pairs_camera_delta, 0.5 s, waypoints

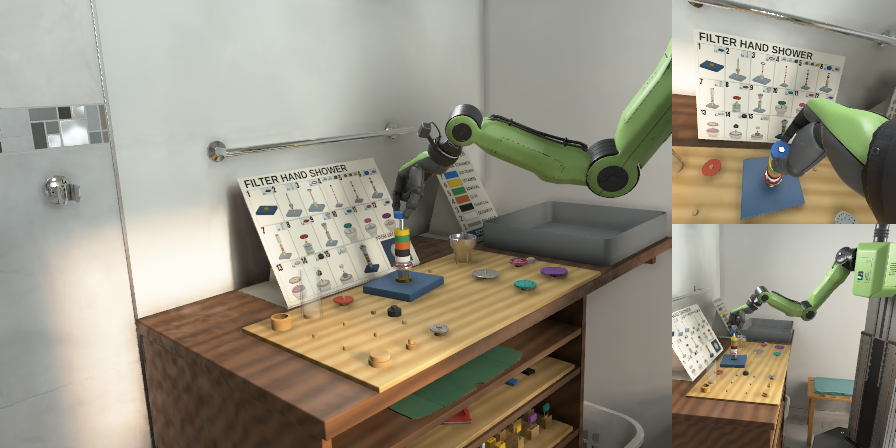R 139 -29 1266, -29 95 5, -39 -17 90, 16, tips 15 25 124, 15 66 125, 7 45 65, -10 42 57. Base. Camera 427, -6 -98 -21

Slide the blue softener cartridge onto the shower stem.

position x=+2 y=+23 z=+5 rotation rx=-0.1 ry=-0.7 rz=-0.2 grip=-15 thumb thumb_x=+0 thumb_y=+6 thumb_z=-1 index index_x=+1 index_y=-7 index_z=-2 middle middle_x=+0 middle_y=+0 middle_z=+0 ring ring_x=+0 ring_y=+0 ring_z=+0 | base forward=+0 left=+0 turn_left=+0.0
